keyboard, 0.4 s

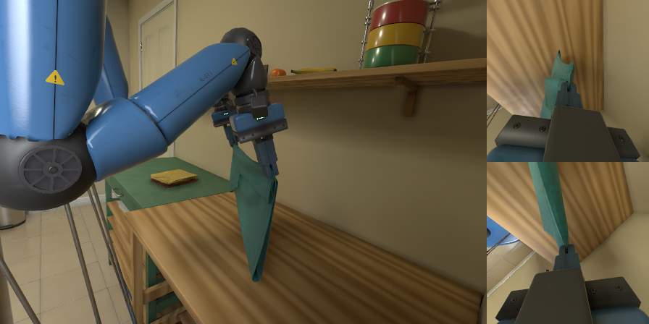R 62 104 444, 34 94 8, 91 -35 22, 3. L -27 104 814, 35 93 8, 91 -36 22, 4. Base. Camera 397, 2 21 98, 100 -8 0

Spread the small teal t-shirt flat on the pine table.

R> d26 r24 s8 i1 q9 l4 x2 L> a27 r25 s25 i1 q8 l4 x4
